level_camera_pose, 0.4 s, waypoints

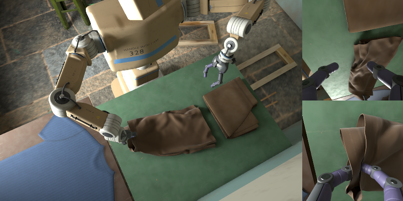R -110 1075 163, 13 99 7, 92 -15 35, 1, tips 0 4 143, 0 22 145. L 311 959 445, -23 92 -31, 39 -20 -90, 53, tips 0 35 146, 0 -34 147. Base. Camera 1159, 1 94 33, 100 -1 0
R473769291513599507592485535001t500500500i500500500 L578740361477592469539480410053t500500500i500500500 B500500500

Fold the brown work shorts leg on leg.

R472765291513599507592485535000t500517488i500468485 L578740361477593470539481410054t500501500
